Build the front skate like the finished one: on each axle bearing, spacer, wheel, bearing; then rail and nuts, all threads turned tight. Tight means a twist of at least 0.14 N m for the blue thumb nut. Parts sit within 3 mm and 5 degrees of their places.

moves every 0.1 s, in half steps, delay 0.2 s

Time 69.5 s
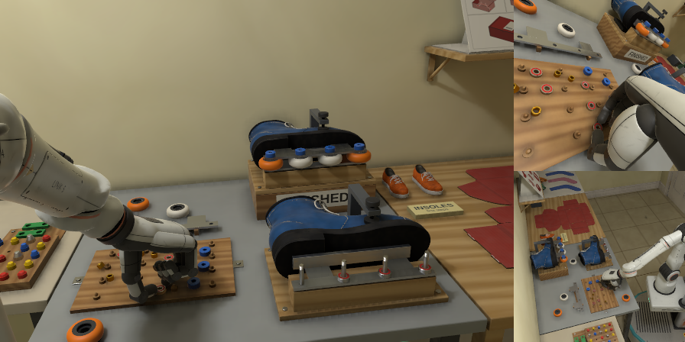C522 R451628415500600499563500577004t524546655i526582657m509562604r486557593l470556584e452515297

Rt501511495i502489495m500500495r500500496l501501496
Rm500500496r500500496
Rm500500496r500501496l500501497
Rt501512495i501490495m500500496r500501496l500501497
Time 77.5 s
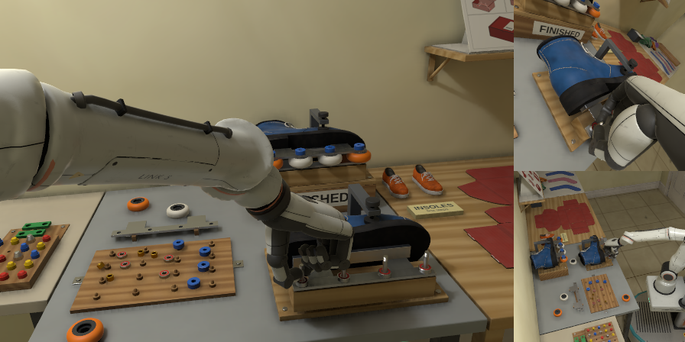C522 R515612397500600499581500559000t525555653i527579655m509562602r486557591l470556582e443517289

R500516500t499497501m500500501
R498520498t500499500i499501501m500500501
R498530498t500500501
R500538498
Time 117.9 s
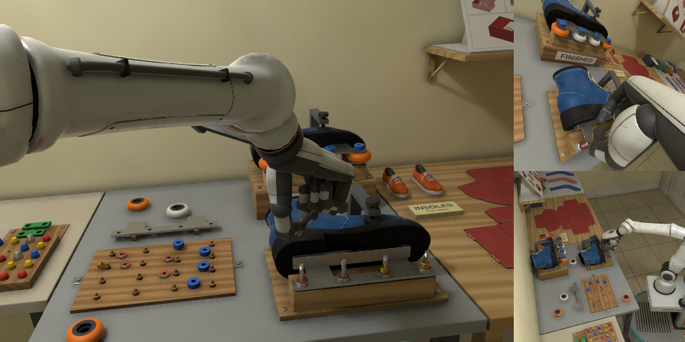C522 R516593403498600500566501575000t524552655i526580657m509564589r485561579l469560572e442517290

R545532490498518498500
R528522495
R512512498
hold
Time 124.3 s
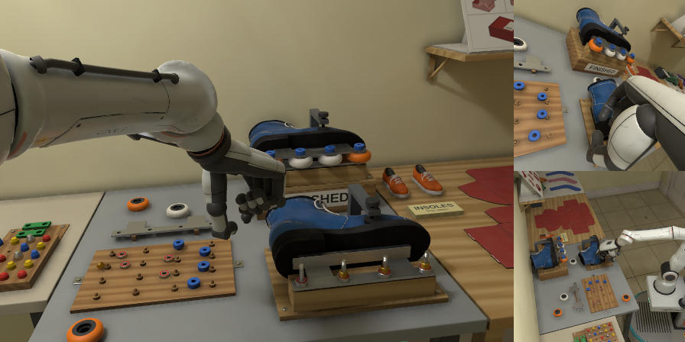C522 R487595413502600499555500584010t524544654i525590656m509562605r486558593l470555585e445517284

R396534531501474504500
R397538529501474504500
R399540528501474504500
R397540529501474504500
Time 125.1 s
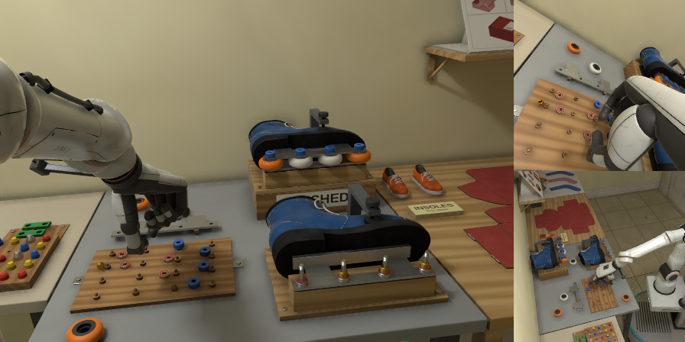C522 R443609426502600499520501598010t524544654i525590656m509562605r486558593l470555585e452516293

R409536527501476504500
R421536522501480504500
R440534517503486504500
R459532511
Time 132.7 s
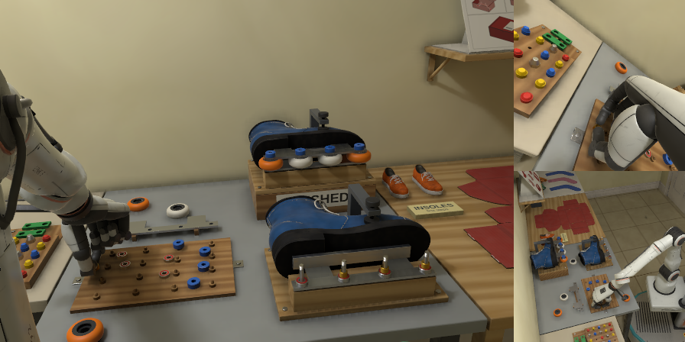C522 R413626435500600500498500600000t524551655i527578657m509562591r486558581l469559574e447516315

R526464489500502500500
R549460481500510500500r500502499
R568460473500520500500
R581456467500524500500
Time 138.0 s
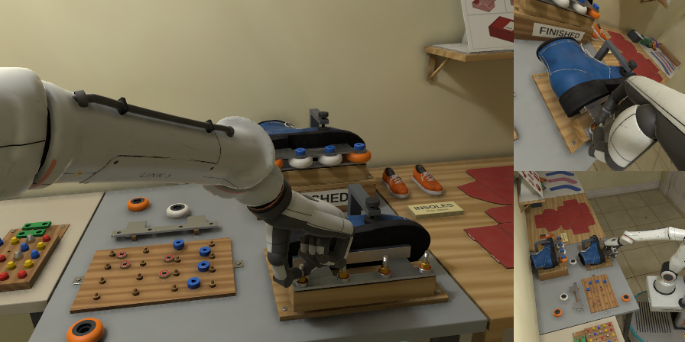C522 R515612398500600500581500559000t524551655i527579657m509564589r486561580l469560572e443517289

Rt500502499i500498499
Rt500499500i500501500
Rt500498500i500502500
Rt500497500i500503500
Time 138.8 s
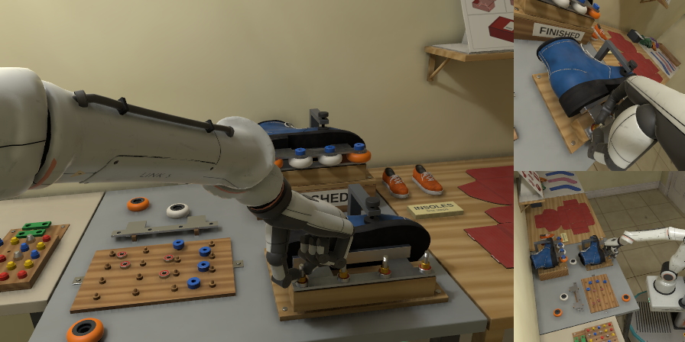C522 R515612398500600500581500559004t524548655i526582657m509564589r486561580l469560572e443517289

Ri499502499m499500508r500497508l501497507
Rm500499508r500500505l500500504
Rm500498506r500501505l500501504
Rm500500503r500500503
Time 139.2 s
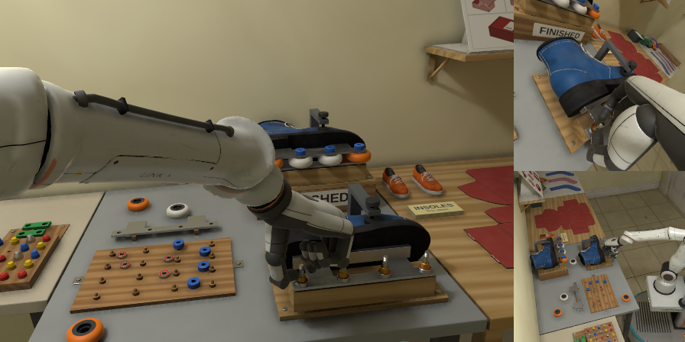C522 R515612398500600500581500559010t524545655i525589657m509562601r486558590l469556582e443517289

R502488500m500500502
R500476500r500499501l501499501
R500462498
R498454500
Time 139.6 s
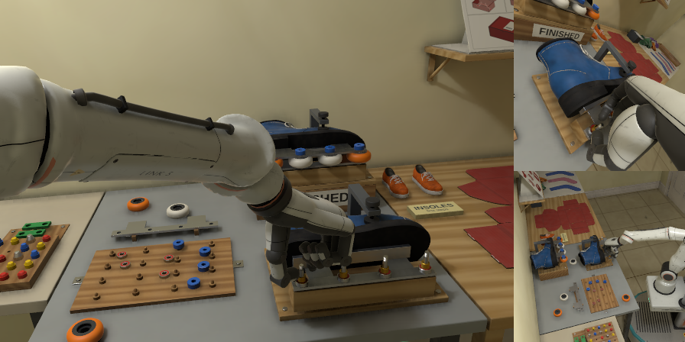C522 R515610398500600500581500559009t524545655i525589657m509561605r486558593l469556584e443517289

R483448507
R460448515
R433458524498498500500
R414470532
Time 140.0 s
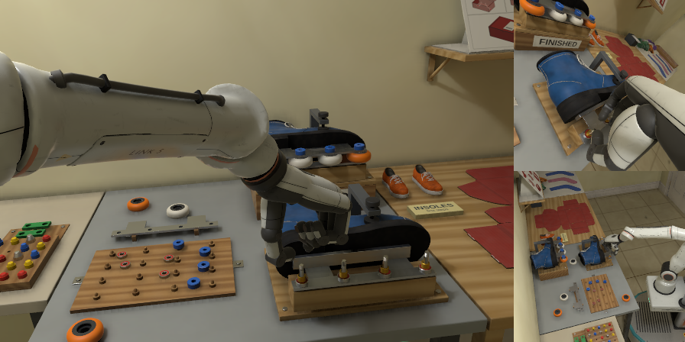C522 R513600399500600500581500559009t524545655i525589657m509561605r486557593l470555585e441517286

R405484536500496500500
R405494536500496502500
R412500532
R426502528499498504500
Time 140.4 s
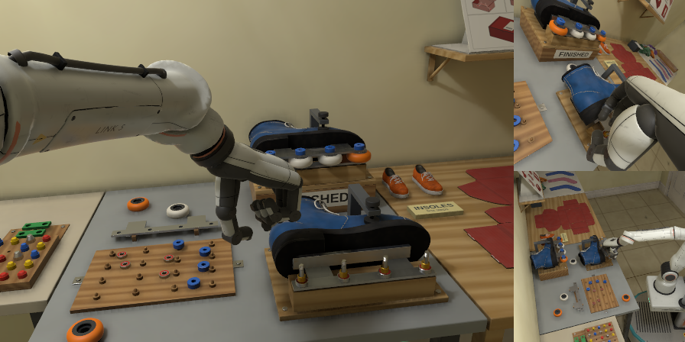C522 R495594405502600500580499560009t524545655i525589657m509561605r486557593l470555585e445518282

R457502518
hold
R500500500
hold
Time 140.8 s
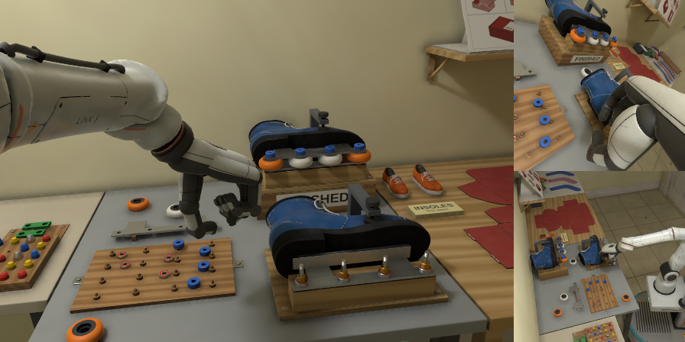C522 R482594410501600500579499561009t524545655i525589657m509561605r486557593l470555585e449517284

hold
Rt501496506i499506508
Rt500480517i496524519
Rt500461522i495545520
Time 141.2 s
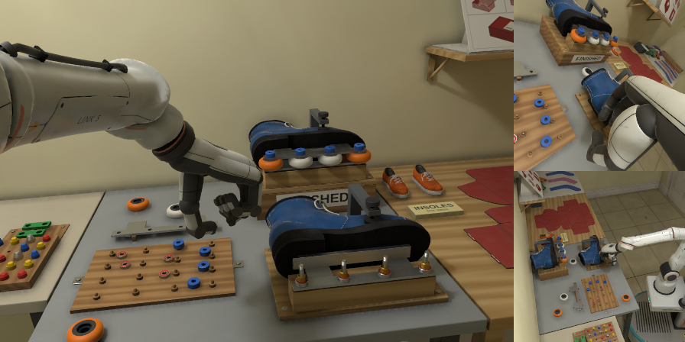C522 R482594410500600500579500561009t524545655i525589657m509561605r486557593l470555585e449517285

Rt500450514i499545511
Rt498460504
Rt497478498i501515497
Rt497491498i500507498
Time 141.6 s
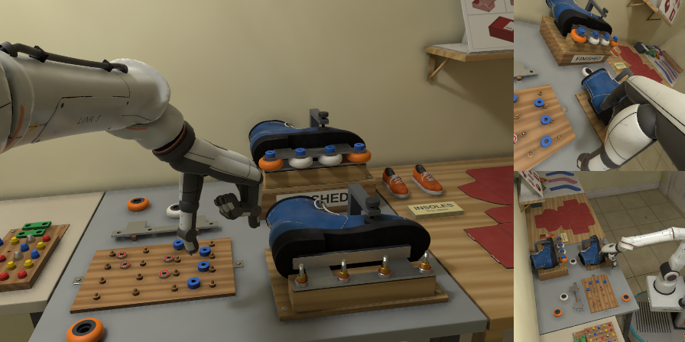C522 R482595410500600500579500561080t524499678i521639678m509561605r486557593l470555585e449517285

Rt499497499
hold
hold
hold
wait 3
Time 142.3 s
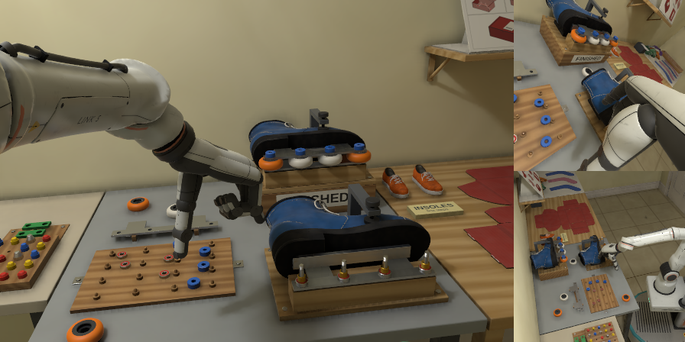C522 R482595410500600500579500561100t521484675i521649676m509561605r486557593l470555585e449517284

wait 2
R470508512500498500500t500507502i500491502
R437518522t500513502i500486502
R413524524t500516501i500483501
R406526517500498500500t500512500i500488500
R404528487500496500500t500509499i500488500
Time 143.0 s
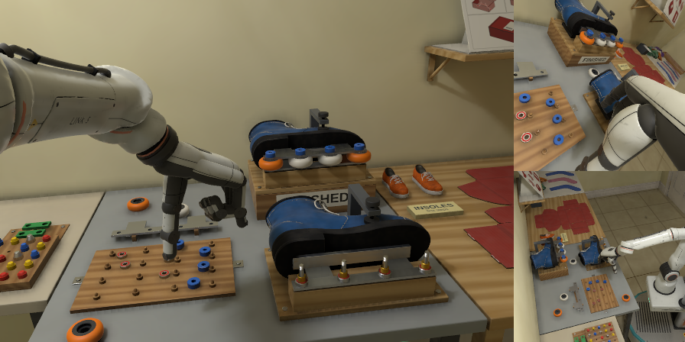C522 R473597413500600500579500562084t521494677i521637678m509562605r486557593l470555585e450517286

R410528453500496502500t500510500i500487500
R411526437501496504500t500512500i500489500
R413526436499496504500t500511500i500495500
R413528436t500501500i500498500
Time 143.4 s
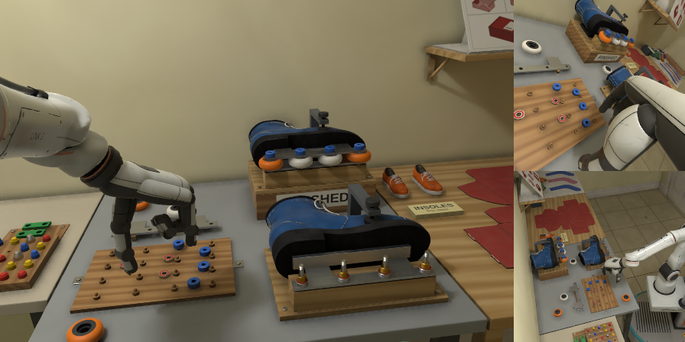C522 R453603409502600501577498563062t522508677i521620678m509562605r486557593l470555585e454517287

R416526438496496503500t500505500i500492500m500500498r500500498l500501498
R421526443t500502500i500499500m500501500r500500501l500501500
R430526450t500506500i500495500m500500499r499500500l500500499
R448528461t500501500i500504500m500500501r500500501l500499501
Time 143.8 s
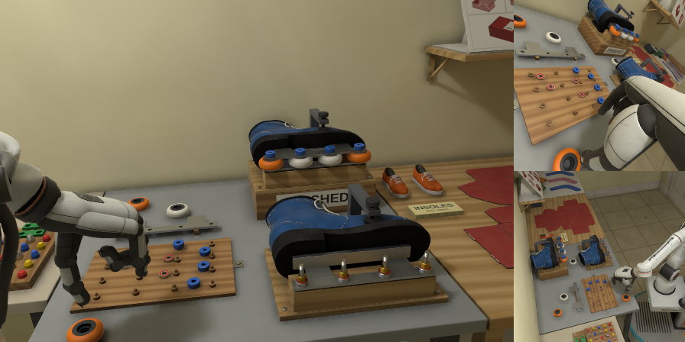C522 R435608396502600501576498565051t522515677i521613678m509562604r486557592l470556584e461518283

R464528472
R483518485496498503500
R495506495
hold
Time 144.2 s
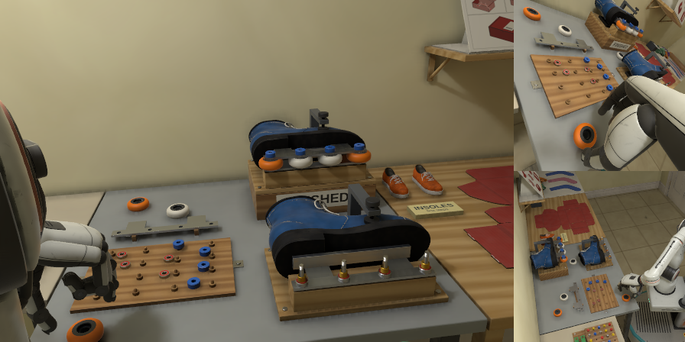C522 R424614388501600501576498565050t522517677i521616678m509562605r486557593l469555584e464518287

R502498500498500502500
R502502500
R504522501
R504542501
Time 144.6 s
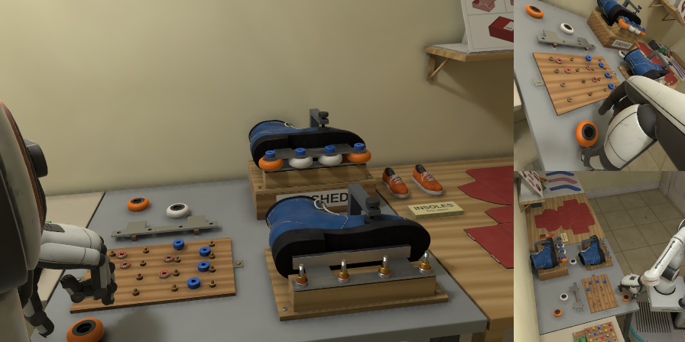C522 R424614388500600500575500566050t522517677i521616678m509562605r486557593l469555584e464518287

R502544502
R502534500
R502522498
R502514498
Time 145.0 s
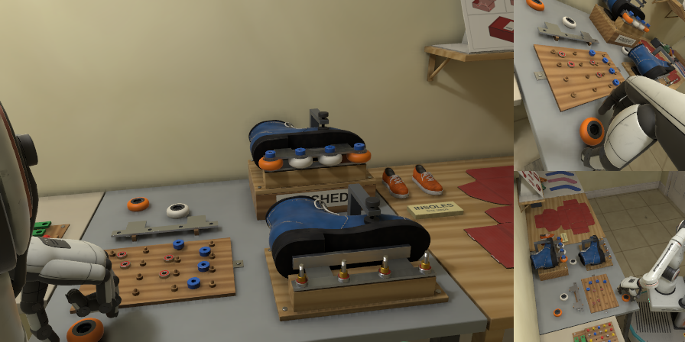C522 R424622389501600499575500566050t522517677i521616678m509562605r486557593l469555584e462517289

R500506500
hold
hold
hold
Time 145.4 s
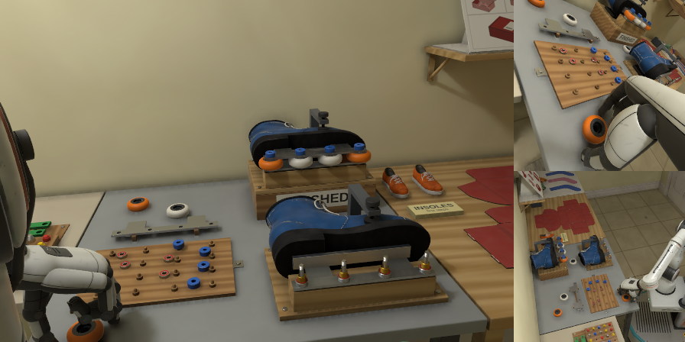C522 R424625388501600500575500566050t522517677i521616678m509562605r486557593l469555584e461517290

Rt500505500i500495500
hold
Rt500505500i500495500
Rt499504500i500495500
Rt499504500i500495500
Rt500504500i500495500
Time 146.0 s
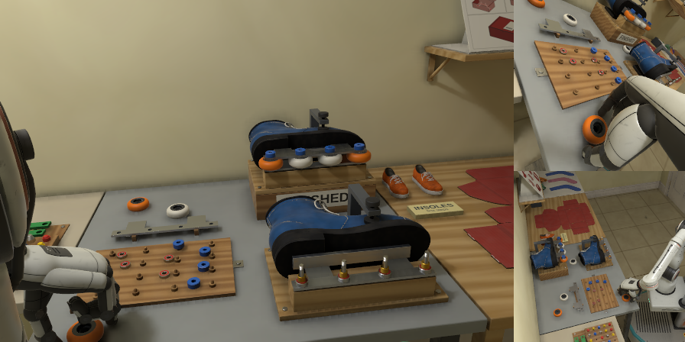C522 R424625389501600500575500566044t522522677i521612678m509562605r486557593l469555584e461517290

Rt500504500i500495500
Rt500504500i500495500
Rt500505500i500495500
Rt500505500i500495500
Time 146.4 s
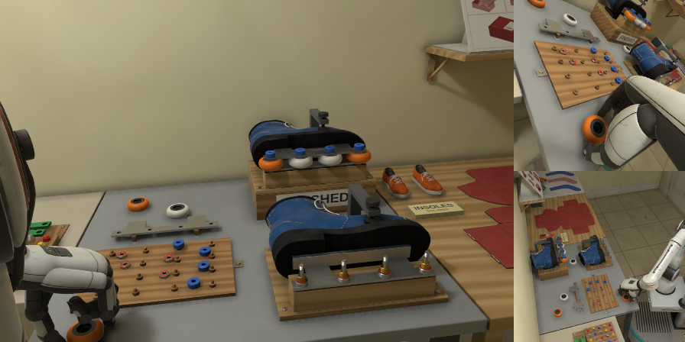C522 R424625389501600500575500566036t521527677i521608678m509562605r486557593l469555584e461517290

Rt500500499i500499500
Rt501510498i502488498m500500498r500500499l501501499
Rt502522495i503477495m500500495r500500496l501501496
Rt503531492i504468492
Rm500500495r500500496l501501496
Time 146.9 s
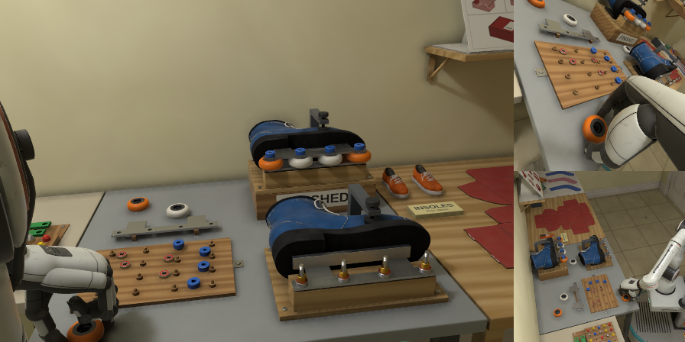C522 R424625389501600500575500566033t521530676i521606678m509562605r486557593l470555584e461517290

Rm500500496r500500496l501501496
Rt502530493i504469492m500500496r500500496
Rm500500496r499501496l500501497
Rm500500496r499501496l500501497
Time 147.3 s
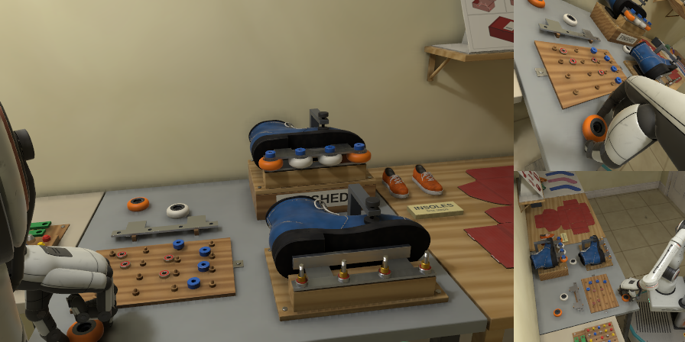C522 R424625389501600500575500566030t522532676i521604678m509562598r486557588l470557579e461517290

R502498500m500500496r500501496l500501497
R502492500m500500496r500501496l500501497
R511480506
R526466518m500501497r499502498l500501498
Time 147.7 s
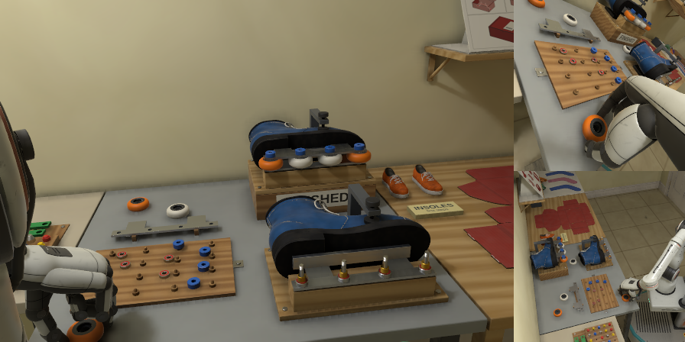C522 R424625388501600500575500566030t521532676i521604678m509562593r486558582l470558575e461517290

R546458530
R563454544
R574454550m500501499r500502499
R579452553
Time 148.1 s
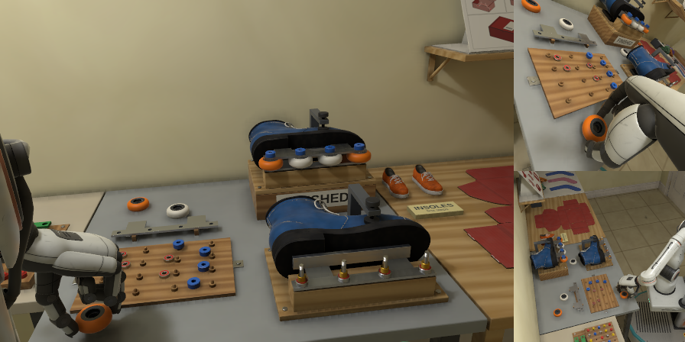C522 R429619392500600499575501566030t521532676i521604678m509563589r486559580l469559572e462517287

R579452555
R579452555
R581452552504502497500
R582452550
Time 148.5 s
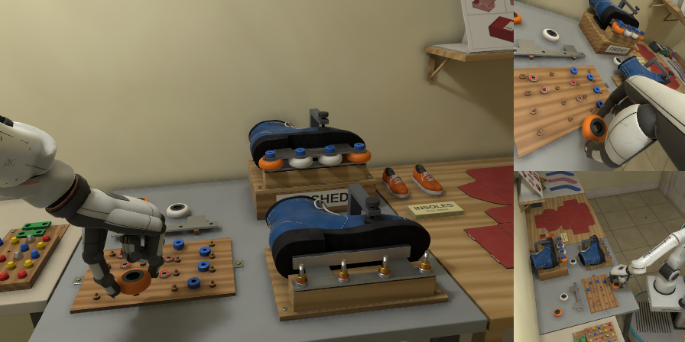C522 R447608405499600498575502566031t521532676i521604678m509564589r486561579l469559572e456517285

R585452542
R590452528
R594450513
R595450499
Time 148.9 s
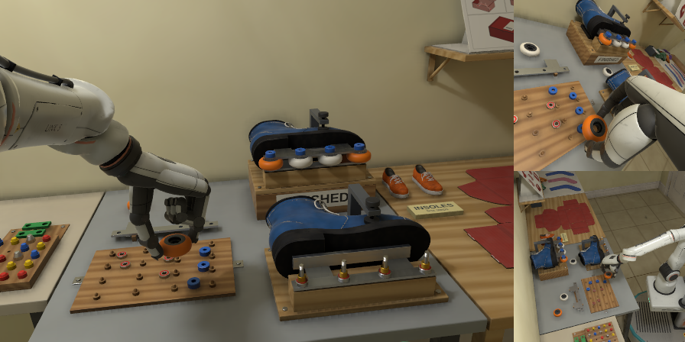C522 R462599414499600499576502565031t521532676i521604678m509564589r486561579l469559572e452516288

R594452489
R595452487
R599456486501502496500
R601464486
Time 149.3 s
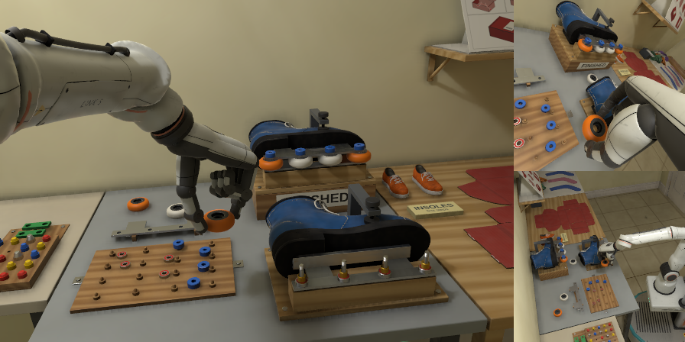C522 R482589415499600499575502566031t521532676i521604678m509564589r486561579l469559572e449517287

R601474486
R603484485
R605494487
R605498485
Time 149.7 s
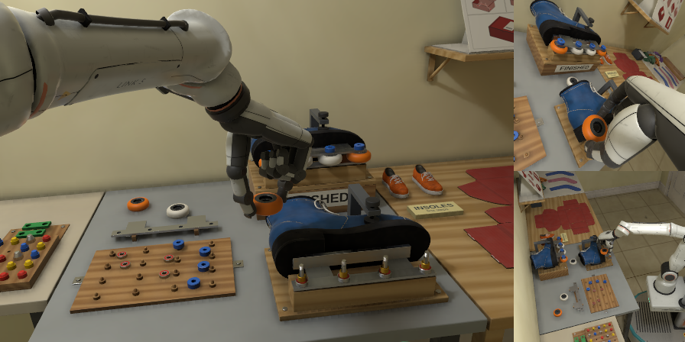C522 R504581412499600499576501565031t521532676i521604678m509564589r486561579l469559572e446516290

R605500485
R605500485
R605502485
R605504485
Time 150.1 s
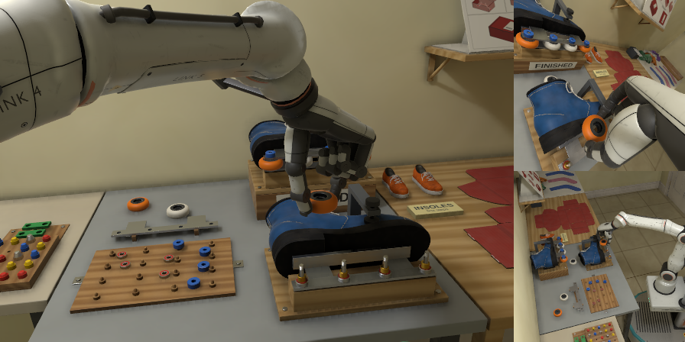C522 R526580409499600499576501565031t521532676i521604678m509564589r486561579l469559572e448515298

R601514486501502496500
R595532487
R585548489
R571560489500502498500
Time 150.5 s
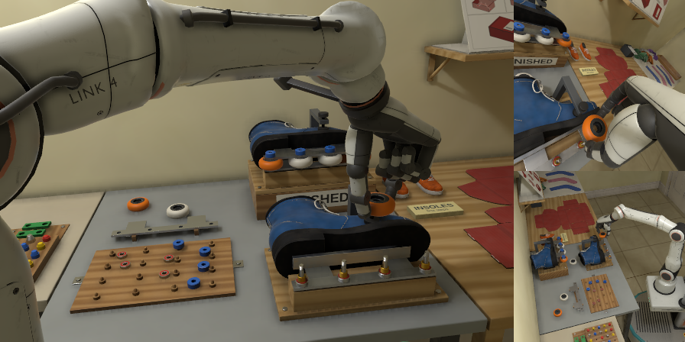C522 R549581406499600500576501565031t521532676i521604678m509564589r486561579l469559572e455515307

R553560492
R538554495
R522546496
R506542499
